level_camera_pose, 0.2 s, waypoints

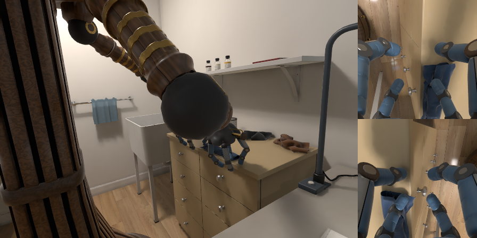R 197 334 719, 24 97 9, -94 21 28, 57, tips 0 -38 179, 38 0 178, 0 39 179, -38 0 179. L 64 309 957, 18 97 16, 24 -20 95, 86, tips 0 54 179, 52 0 179, 0 -52 179, -53 0 179. Base. Camera 494, -1 18 98, 100 7 0
R549583430524597509406521528057t500500500i500500500m500500500r500500500 L516577489518597516524480595086t500500500i500500500m500500500r500500500 B500500500

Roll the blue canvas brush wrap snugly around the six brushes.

R549584430524597508406521528057i501500501r500503501 L516577488518597515525481595118t500517500i519500500m500481500r482500500
